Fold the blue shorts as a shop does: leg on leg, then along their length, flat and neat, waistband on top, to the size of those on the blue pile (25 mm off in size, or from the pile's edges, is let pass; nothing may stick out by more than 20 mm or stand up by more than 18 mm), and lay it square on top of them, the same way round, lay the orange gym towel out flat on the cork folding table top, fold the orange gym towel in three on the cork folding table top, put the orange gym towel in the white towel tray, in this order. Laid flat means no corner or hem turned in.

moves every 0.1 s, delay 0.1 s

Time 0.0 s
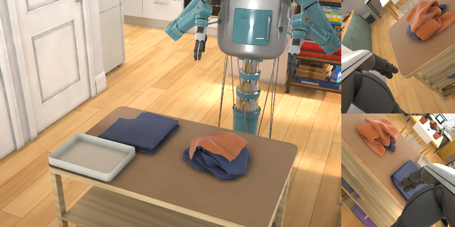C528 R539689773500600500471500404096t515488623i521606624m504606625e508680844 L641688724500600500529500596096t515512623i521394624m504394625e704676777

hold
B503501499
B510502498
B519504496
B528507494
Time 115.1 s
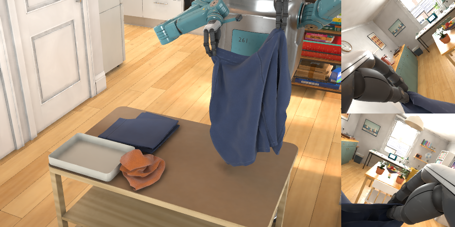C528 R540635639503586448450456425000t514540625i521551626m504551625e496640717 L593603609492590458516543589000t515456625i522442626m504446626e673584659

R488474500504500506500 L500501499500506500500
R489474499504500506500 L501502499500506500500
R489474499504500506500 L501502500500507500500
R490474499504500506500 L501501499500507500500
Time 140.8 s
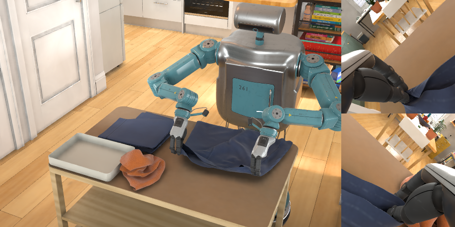C528 R508737617496600492457491410000t514540625i521551626m504551625e488704708 L581737583497600492543509590000t515457626i522442626m504446626e665700623

B533509500
B517505500
hold
hold
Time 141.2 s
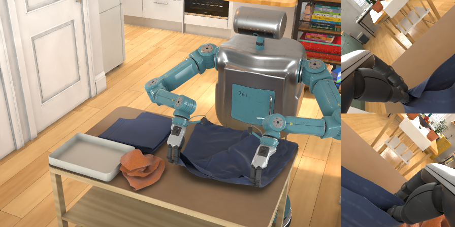C528 R506737607496600492457491410000t514540625i521551626m504551625e486704698 L579737572497600492543508590000t515456626i522442626m504446626e663700613

hold
hold
hold
hold
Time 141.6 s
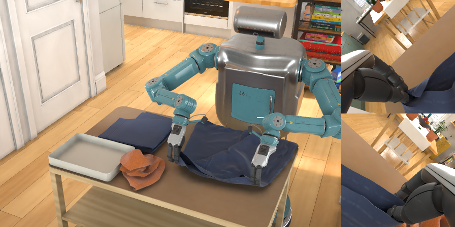C528 R506737608496600492457491410000t514540625i521551626m504551625e486704699 L579737574497600492543509590000t515456626i522442626m504446626e663700614

L500499500
hold
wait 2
R500501499 L499501498
R500502498 L499502497
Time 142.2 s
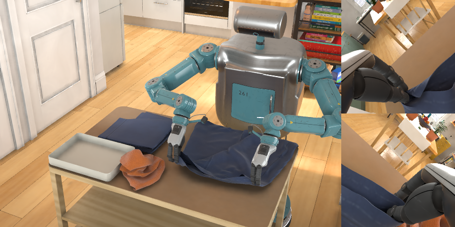C528 R506737608496600492457491410000t514540625i521551626m504551625e486704699 L579737573497600492543509590000t515456626i522442626m504446626e663700614

R500503496501500500500 L498504495501500500500
R499504495502500499500 L498505493502500499500
R499505494 L497506490
R499506493501500499500 L496507489501500499500
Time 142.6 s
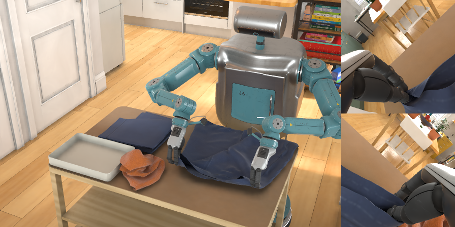C528 R506739606497600493457493410000t514540625i521551626m504551625e487704698 L579738571497600494543507590000t515456626i522442626m504446626e662700614

R500506492502500499500 L496508489502500500500
R500506492 L496507489502500500500
R500506493502499499500 L496507488501500499500
R499507493 L497507488501500499500
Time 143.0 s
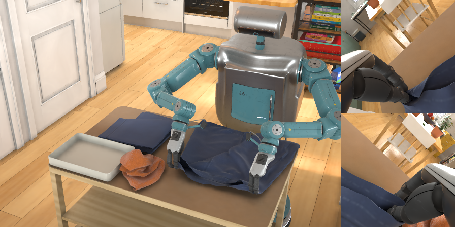C528 R506741603498600496457495410000t514540625i521551626m504551625e489704695 L577742566498600496543504590000t515456626i522442626m504446626e658701614

R499506492501500499500 L496508489502500499500
R499506492502500499500 L497508489
R499505494 L497507490501500500500
R500505495501500500500 L497505491501500500500
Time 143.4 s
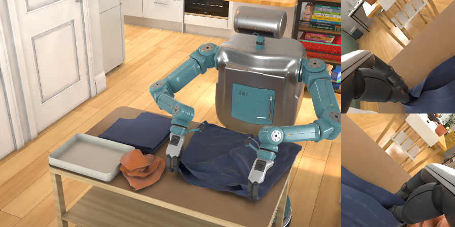C528 R505744600500600499457499410000t514540625i521551626m504551625e491705692 L575745562500600499543501590000t515456626i522442626m504446626e654701614

R500504496501500500500 L498504494
R499502497 L498503496
L499502497
hold
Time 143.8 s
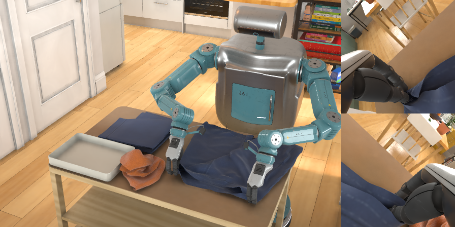C528 R505745599500600500457500410000t514540625i521551626m504551625e493705691 L574746559500600500543500590000t515456626i522442626m504446626e651701614

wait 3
L500501500t501486495i499509497m500504498
Lt501500499i499499499m500495499
Lt500516499i499489499m500485499
Lt500521499i500486500m501484500
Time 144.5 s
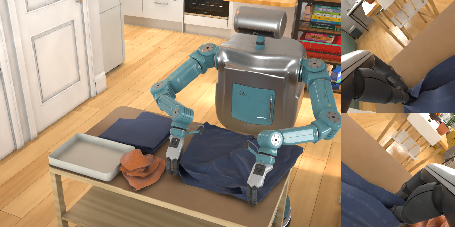C528 R505745599500600500457500410000t514540625i521551626m504551625e493705691 L574747559500600500543501590000t515457625i521441625m504443625e651701614

Lt500522498i500487500m500487500
Lt500512499i500494500
Lt500504500
hold
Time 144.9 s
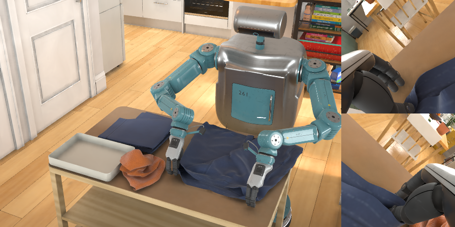C528 R505745599500600500457500410000t514540625i521551626m504551625e493705691 L574747559500600499543501590036t515479624i521428625m504428625e651701614

hold
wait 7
L500496498
L499492496
L497486495
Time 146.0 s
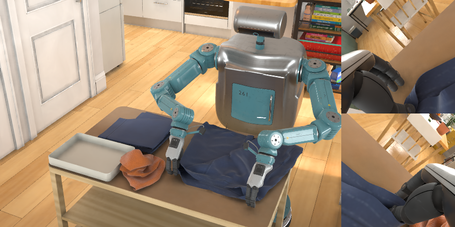C528 R505745599500600500457500410000t514540625i521551626m504551625e493705691 L574746559500600500543501590036t515478624i521428625m504428625e651700614

L497481495
L498475496500502500500
L499472498501505500500
L502471503500510500500e507484495
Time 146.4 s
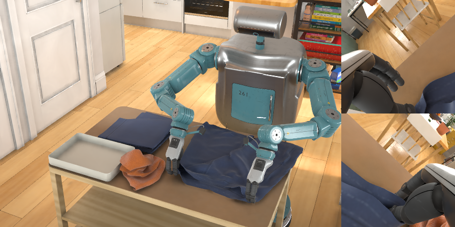C528 R505745599500600500457500410000t514540625i521551626m504551625e493705691 L573739557500600500544500590036t515478624i521428625m504428625e649697613

L505472508500514500500
L508474513500515500500
L509476516500514500500
L509481517500511499500
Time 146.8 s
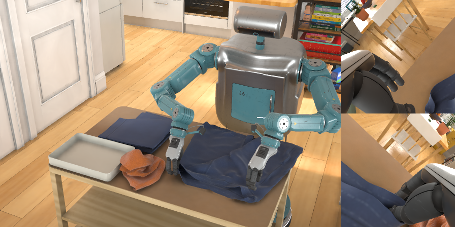C528 R505745599500600500457500409000t514540625i521551626m504551625e493705691 L575727560500600500559501581036t515478624i521428625m504428625e654692611

L508486515501509500500
L506490512501506500500
L505493509500504500500
L503496505500502500500
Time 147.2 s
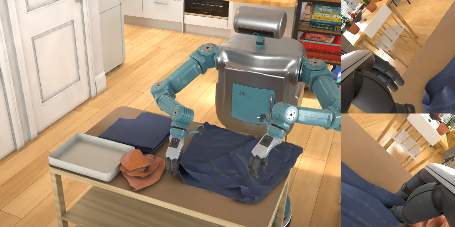C528 R505745599500600500457500410000t514540625i521551626m504551625e493705691 L579720567500600500570500571036t515478624i521428625m504428625e661690611

hold
hold
hold
R500501499t502514495i499491497m501497498
R500502497t502504497i500500499m500504499
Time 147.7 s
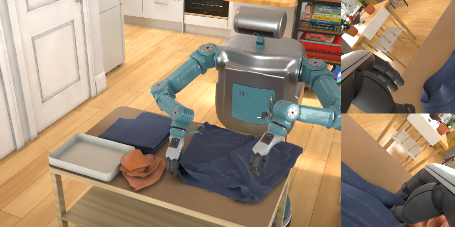C528 R505745599500600500457500410000t514540625i521551626m504551625e493705691 L579719568500600500571500571036t515478624i521428625m504428625e662690611

R500503496t501493499i500513501m500512500
R500503495t501489499i500514500m500513500
R500503495t501488500i500517499
R500503495t501493501i500507499
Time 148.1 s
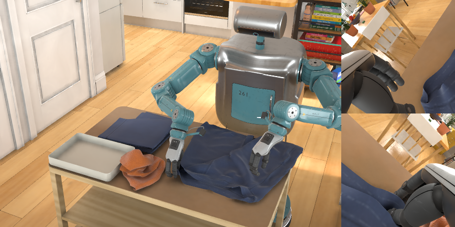C528 R505746597500600500457500410015t515532624i521561626m504563625e494705689 L579719568500600500571500571036t515478624i521428625m504428625e662690611

R500502496
R500501497i500498500
Rt500501500
hold
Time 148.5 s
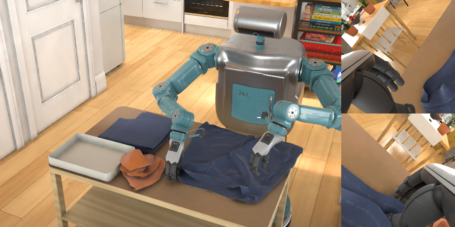C528 R505747595500600500458500409023t515527625i521566625m504565625e495705688 L579719568500600500571500571036t515478624i521428625m504428625e662690611

hold
R499498498
R498496495499500501500
R497492492497500501500
R497489491496500502500
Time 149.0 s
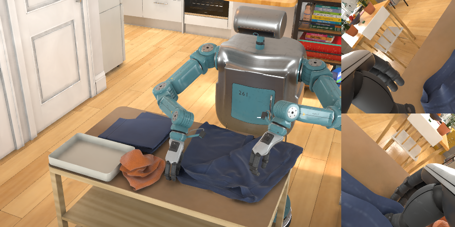C528 R505746594499600499457498409022t515528625i521565626m504565625e496704687 L579719568500600500571500571036t515478624i521428625m504428625e662690611

R497484492495499502500
R498480494495497502500
R500477497497495501500
R503476499499493500500
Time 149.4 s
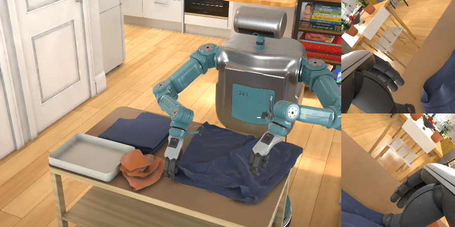C528 R504739591497600492460491409022t515528625i521565626m504565625e495702687 L579719568500600500571500571036t515478624i521428625m504428625e662690611

R505476501500493500500
R507477503500493500500e495487500
R507480503500494500500
R506485504500495500500
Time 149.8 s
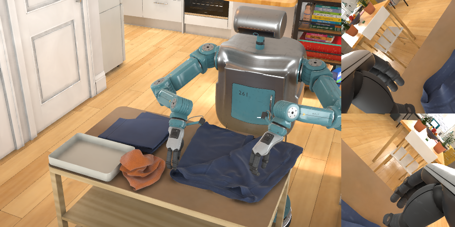C528 R506729591497600491470491405022t515528625i521565626m504565625e493697687 L579719567500600500571500571036t515478624i521428625m504428625e662690611

R505489503
R504492503500498500500
hold
hold
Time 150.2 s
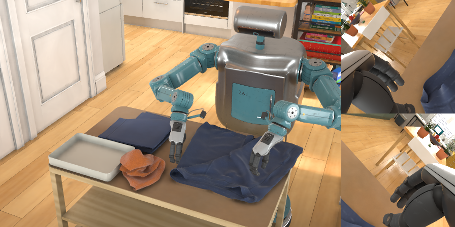C528 R508724593498600491474491404022t515528625i521565626m504565625e492696688 L579719567500600500571500571036t515478624i521428625m504428625e662690611

R500500500
hold
Rt500498500i500502500m500503500 Lt500501500i500499500m500499500
R505499502501498500500t500493500i500507500m500508500 L499501500500502500500
R511497505501495500500m500507500 L499502501500503500500
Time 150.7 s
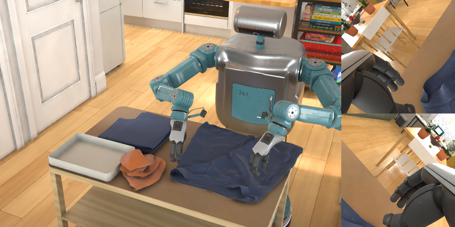C528 R508724593498600491474491404024t515527625i521566626m504567625e492696688 L579719568500600500571500570037t515479624i521427625m504427625e662690611

R519496509501493500500 L500502502499505500500
R524495512501491500500 L500502503499507500500
R532494514502488500500 L499504503499509500500
R537494516502486500500 L499505503499511500500
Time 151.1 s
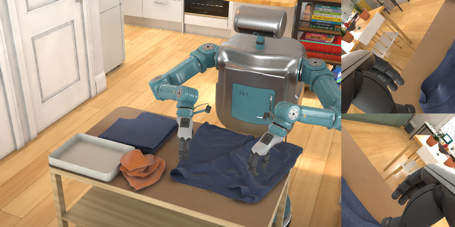C528 R517722597498600492486492401035t515522625i521572626m504572625e491696688 L579720568500600499577501564038t515479624i521427625m504427625e662691611

R540495517502485500500 L499505504499512501500
R540496518502484500500 L499504504498511501500
R541497517503484500500e503497495 L499504504498511500500
R541497516503485500500 L499505504499512500500
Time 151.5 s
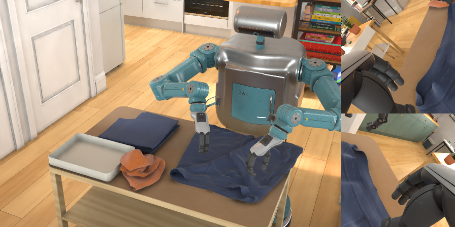C528 R534720604499600495508495400036t515522625i521572626m504572625e492696688 L578722570499600496586503550038t515479624i521427625m504427625e664692612

R541497516502485500500 L499505504499512500500
R542498516502484500500 L499505504499512500500
R541499516503484500500 L499505504498511500500
R541500515503485500500 L499506503498511501500
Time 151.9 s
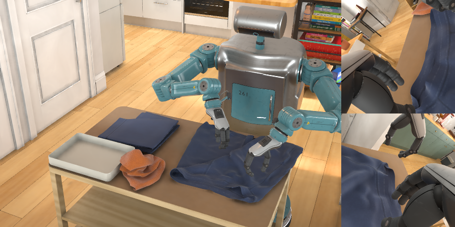C528 R552719611499600498531498405036t515522625i521572626m504572625e495696684 L578724572498600495594504534038t515479624i521427625m504427625e664694612

R542500514501486499500 L500505503499511500500
R542501514500488499500 L500505503499511500500
R542503514500489500500 L499505504498511500500
R542504513501489500500 L499505503498510500500
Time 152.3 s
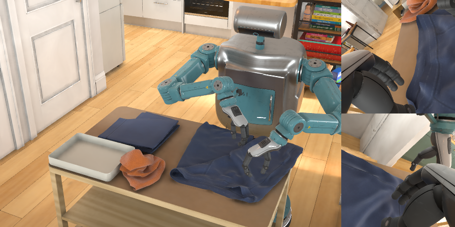C528 R569720617500600499548499412036t515522625i521572626m504572625e501697679 L578726573497600493598505518038t515479624i521427625m504427625e664695612

R542506513501489500500 L499505503499510499500
R542507513500490500500 L499505503499510499500
R542508513500490500500 L500505503498510500500
R542509512500490499500e522502489 L500505503498510500500e499499500
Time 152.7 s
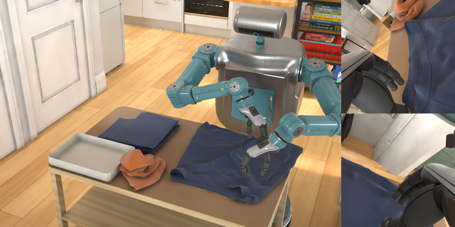C528 R590723624499600500563500422036t515522625i521572626m504572625e513698672 L577729574496599490600504502038t515479624i521427625m504427625e663696613

R541511511500490499500 L500506503499511499500
R540512511500490500500 L499505503499510499500
R541513511500490500500e525499490 L499505503498510500500
R541513510500490499500e521487489 L500505502498510500500
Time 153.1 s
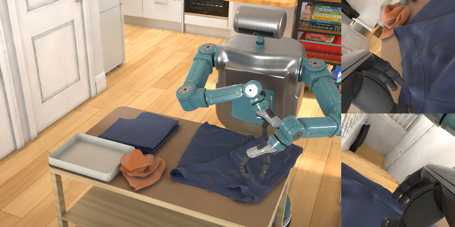C528 R605727628499600500573501431036t515522625i521572626m504572625e521699669 L577731575495599489599503488038t515479624i521427625m504427625e662696612

R535512508500491499500e517479490 L500505502499509500500
R528510506500493500500e515478492 L500504502499507500500
R521508505500495500500e511482494 L500503502499505499500
R516506503500496499500e509486495 L500502501499503499500
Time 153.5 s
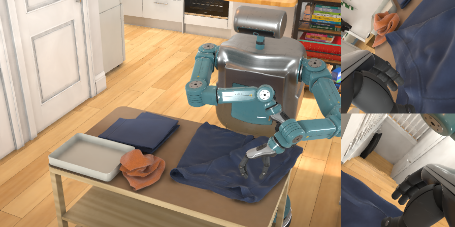C528 R619732631499600500580501440036t515522625i521572626m504572625e529692665 L577733576494599488597503476038t515479624i521427625m504427625e660697613

R508503501e505491497 L499501500500502500500
Re501497499
L500499500
hold
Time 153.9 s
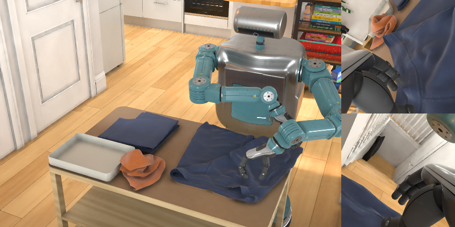C528 R622733631500600500582500442036t515522625i521572626m504572625e532688663 L577733576494599488596503473038t515479624i521427625m504427625e660697613

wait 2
R500502500t500503500i500499500 L499503500500501500500
R500505499500499500500t500507499i500496499m500499500 L498506500500502499500
R499509497500498500500t500502500i500498500m500498500 L497509500501503499500
R499511497500497500500 L496510499502505499500
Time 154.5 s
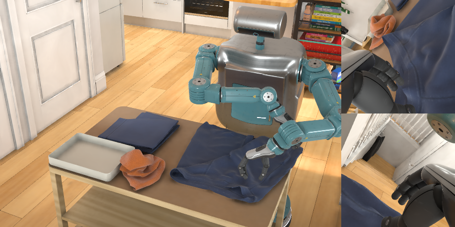C528 R622734631500600500582500443032t515524624i521571625m504572625e532689663 L577734576494599488596502472038t515479624i521427625m504427625e659698613

R499514497500497500500m500498500 L496514498502506498500
R499516497500496500500 L496516498502507498500
R500518497500496500500 L497518499502508498500
R500518498500496500500 L498517500502507498500
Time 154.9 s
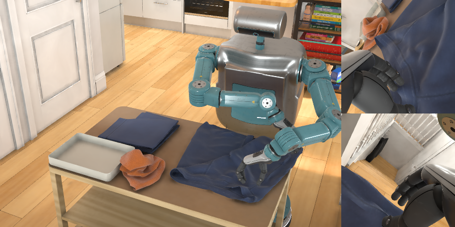C528 R622740630500600500585500448031t515524625i521570626m504570625e532693664 L575741576496600492593501463038t515479624i521427625m504427625e651699613

R500516499 L499515500502505498500
R500513500 L499513499
R500510500 L500510500500500500500
R500507500 L500506500
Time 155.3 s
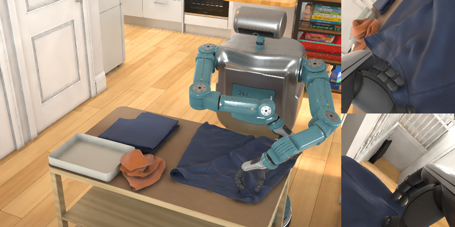C528 R622747629500600500587500450031t515524625i521570626m504570625e532696665 L574747576497600494590500457038t515479624i521427625m504427625e647700614

L501503499
L500501500
hold
hold
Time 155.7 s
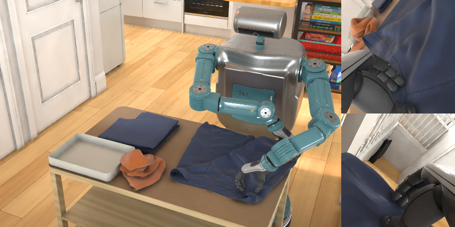C528 R622748629500600500587500450031t515524625i521570626m504570625e532697665 L574748576497600494591500458038t515479624i521427625m504427625e647701614

Rt500504500i500497500m500498500 Lt500497500i500502500m500502500
Rt500506500i500495500m500496500 Lt500495500i500505500m500504500
Ri500494500m500496500 Lt500495500m500504500
Rt500505500i500494500m500496500 Lt500496500i500505500m500504500
Rt500505500i500494500m500496501 Lt500496500i500505500m500504500
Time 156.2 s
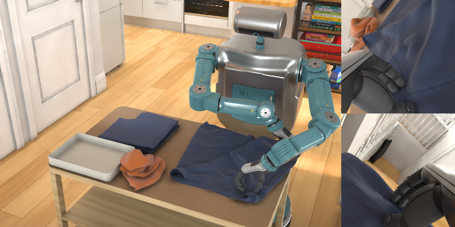C528 R622748629500600500586500450022t515529625i521566626m504566625e532697665 L575748576497600494591500458030t515475624i521430625m504430625e647701614

Rt500505500i500494500m500496501 Lt500496500i500505500m500504500
Rt500506500i500494500m500495500 Lt500496500i500505500m500504500
Rt500506500i500494500m500494500 Lt500496500i500505500m500504500
Rt500506499i500493499m500494499 Lt500496500i500506500m500504500
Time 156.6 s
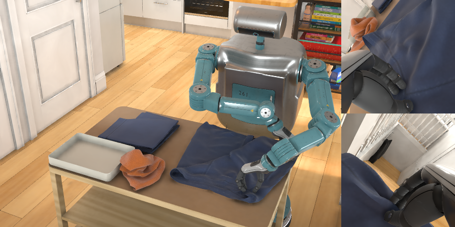C528 R622748629500600500586500450011t515534625i521559626m504561626e532697665 L575748576497600494591500458021t516471624i521436626m504435625e647701614

Rt500506499i500493499m500494499 Lt500496500i500506500m500505500
Rt500506499i500494499m500494499 Lt500495500i500506500m500505500
Rt500505500i500495499m500495500 Lt500495500i500507499m500505500
Rt500506500i500494499m500495500 Lt500495500i500507499m500505500
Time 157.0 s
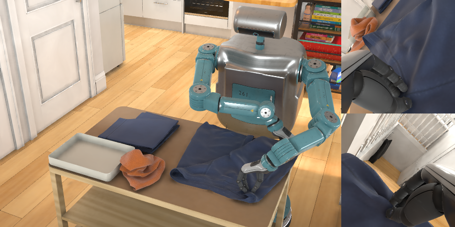C528 R622748629500600500586500450000t515538625i521553626m504554625e532697665 L575748576497600494591500458010t516466625i521442626m504440625e647701614

Rt500502499i500495499m500495500 Lt500495500i500506500m500505500
Ri499498499m500494499 Lt499495500i500505500m500505500
Rt500510497i499494498m500497498 Lt499495500i500506499m500505500
Rt501516495i499493497m500497497 Lt500494500m500505500
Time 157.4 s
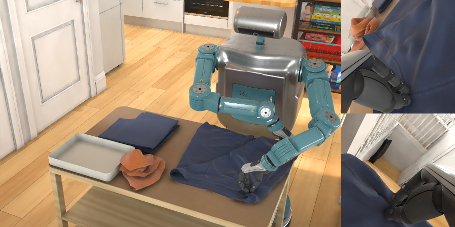C528 R622748629500600500587500450000t515536626i522551626m504550626e532697665 L575748576497600494591500458000t515461625i521448626m504446625e647701614

Rt502521493i499491496m500497497 Lt500493500m500505500
Lt501494499i500502499m500501500
Lt501490496i499508497m501504498
Rm501496498 Lt502485495i498511496m501505498
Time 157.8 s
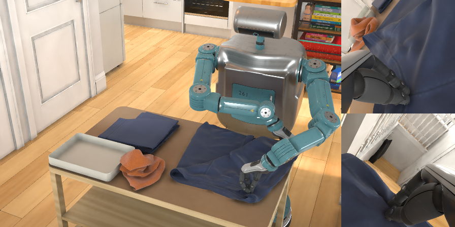C528 R622748629500600500587500450000t515537626i521550625m504550625e532697665 L575748576497600494591500458000t515458626i522449626m504451626e647701614

Lt502483494i498513495m501506497
hold
hold
hold
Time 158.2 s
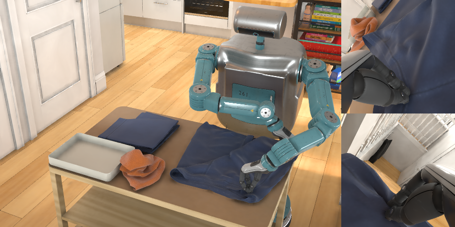C528 R622748629500600500587500450000t515537626i521550625m504550625e532697665 L575748576497600494591500458000t514457625i522451625m505452625e647701614

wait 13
R500498500t501517494i499494497m500498498 L500498500t502487496i498507497m500502499
R500496500t501504497i500505500m500507500 L500496500t501503500i500494501m499489501
Rt500490499i500517501m500515500 Lt501517500i501479502m499473503
R500499500t500486499i500520501m500516500 Lt502522499i501473500m500474500
Rt500485500i500520500m500514501 Lt501522499i499478499m500482499
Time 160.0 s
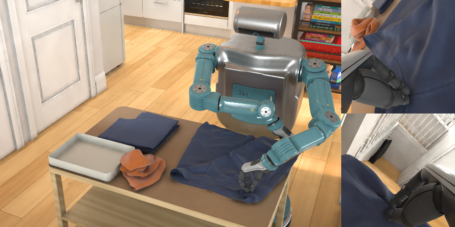C528 R622747629500600500587500450004t515536624i521554627m504557625e532696665 L575747576497600494591500458003t514461625i522445627m504441627e648700614

Rt500492500i500510499 Lt500514499i499488498
Ri500503499
hold
hold
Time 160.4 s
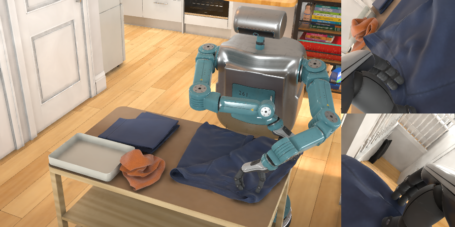C528 R622747629500600500586500450033t515523624i521572626m504571626e532696665 L575747576497600494591500458044t515483624i522424625m504423626e648700614

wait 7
R500501500 L500501500
R499503500 L500502500
R499504499 L500504500
R499503499 L500504500
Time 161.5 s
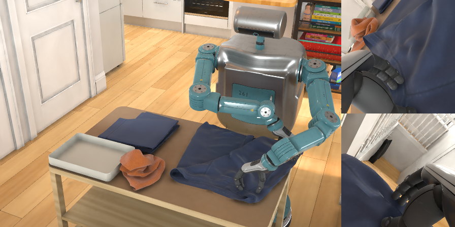C528 R622748629500600500587500450034t515522624i521571626m504571626e532697665 L575747576497600494591500458046t515484624i522423625m504423626e648701614

R499503500 L500504500
R499503500 L500503500
R499503500m500501500 L500503500
Li499499501
hold
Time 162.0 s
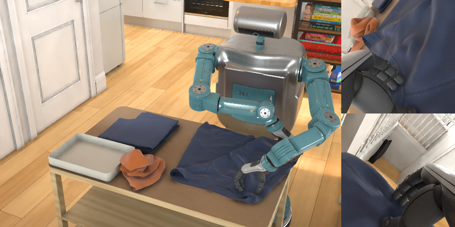C528 R621748629500600500587500450034t515522624i521571626m504571625e532697665 L574748576497600494591501458046t515484624i521424625m504423625e647701614

Rm500501500
Li500498500m500499500
Rt500503500i500497500m500497500 Lt500496500i500503500m500503500
Rt500505500i500494500m500495500 Lt500494500i500506500m500505500
Lm500505500
Rt500505500i500494500m500495500 Lt500495500i500506500m500505500
Rt500505500i500494500m500495500 Lt500495500i500506500m500505500
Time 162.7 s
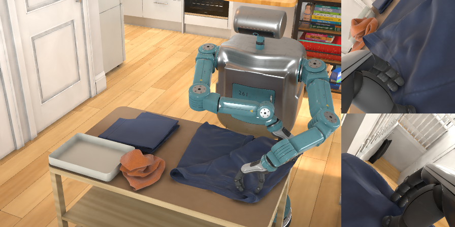C528 R621748629500600500587500450026t515525625i521567626m504567625e532697665 L574748576496600494591501458037t515480625i521428626m504428625e647701614

Rt500505500i500494500m500495500 Li500507500m500505500
Rt500506500i500493500m500495500 Lt500495500i500507500m500505500
Rt500506500i500493500m500495500 Lt500495500i500507500m500506500
Rt500506499i500493499m500495500 Lt500495500i500508499m500506500
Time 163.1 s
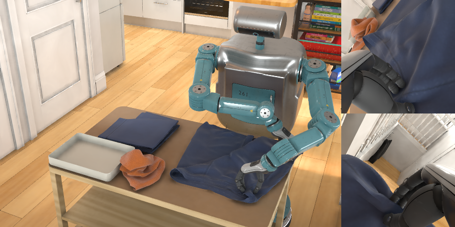C528 R621748629500600500587500450015t515530625i521560626m504561625e532697665 L574748576496600494591501458026t515475625i521433626m504434626e647701614

Rt500507499i500492499m500495500 Lt500495500i500509499m500506500
Rt500506500i500493500m500495500 Lt500495500i500508499m500506500
Rt500505500i500494500m500495500 Lt500494500i500507500m500506500
Rt500506500i500494499m500495500 Lt500494500i500507500m500506500
